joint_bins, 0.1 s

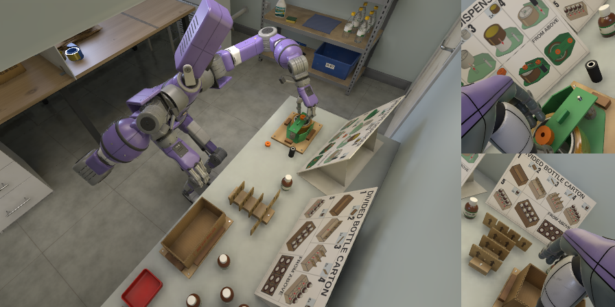R joints 150 83 -69 127 94 -98 44, 410 -305 238, 0 0 -100, 100 0 0, 96, tips 15 -12 123, 21 106 124, 4 106 125, -13 107 122. L joints 147 72 -101 111 85 -62 22, 546 275 105, 0 1 -100, -94 34 1, 33, tips 15 -23 124, 23 -71 125, 6 -71 125, -10 -40 66. Torso joints 261. Base. Camera 794 -569 935, -38 46 -81, 80 60 -3

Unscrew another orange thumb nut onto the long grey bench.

128 128 128 128 128 128 128 255 128 128 128 128 128 128 128 128 128 128 128 128 126 124 127 111 160 124 71 88 128 128 128 128 128 128 128 128 128 128 128 128 128 128 128 128
